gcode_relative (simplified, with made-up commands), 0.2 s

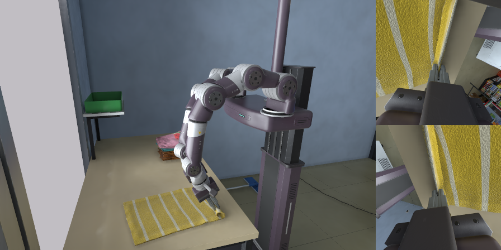R 327 67 30, -46 -3 -89, 89 -1 -46, 4. L 331 217 29, -46 0 -89, -89 0 46, 7. Base. Camera 665 966 639, -26 -92 -30, -96 28 0

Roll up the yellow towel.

T1 G91 G1 X3.5 Y-0.1 Z0.7 A-0.1 B-0.3 C0.0 S4.8
T2 G91 G1 X0.5 Y0.2 Z0.5 A0.0 B0.0 C0.0 S5.8
